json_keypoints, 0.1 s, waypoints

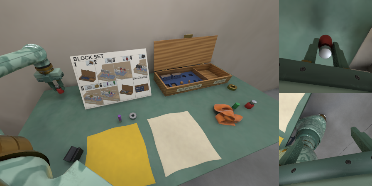R 297 -285 1108, 0 0 -100, 0 -100 0, 110. L 363 678 948, 0 1 -100, 66 -75 -1, 31. Base. Head 26 43. Camera 154 37 1345, 66 32 -68, 43 -90 0
{"right": {"points": [297.4, -284.6, 1227.6, 297.3, -219.7, 1107.5, 297.2, -349.7, 1107.6]}, "left": {"points": [363.7, 676.5, 1067.7, 380.2, 658.8, 947.4, 346.5, 697.1, 948.0]}, "base": [0.0, 0.0, 0.000], "head": [0.449, 0.750]}

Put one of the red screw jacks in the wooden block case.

{"right": {"points": [297.4, -285.1, 1227.7, 297.4, -220.1, 1107.7, 297.3, -350.1, 1107.7]}, "left": {"points": [333.3, 651.1, 1087.7, 338.3, 644.1, 967.6, 325.1, 659.1, 967.8]}, "base": [-0.3, 0.3, 0.000], "head": [0.446, 0.749]}
